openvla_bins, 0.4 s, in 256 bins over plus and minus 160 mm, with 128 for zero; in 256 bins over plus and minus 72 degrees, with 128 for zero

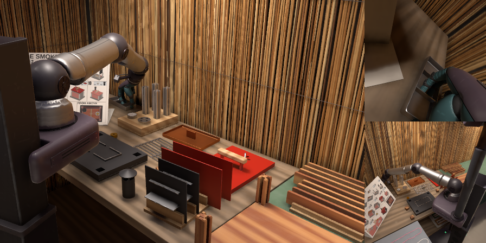R -251 -81 1812, 6 89 45, -65 -31 70, 48, tips 15 14 124, 24 76 126, 6 77 125, -10 40 66, -21 39 59. Base. Camera 654, 2 -92 -39

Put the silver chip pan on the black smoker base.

137 95 96 128 127 128 81 129 140 125 128 120 126 128 120 126 128 128 126 128 128 126 128 128 128
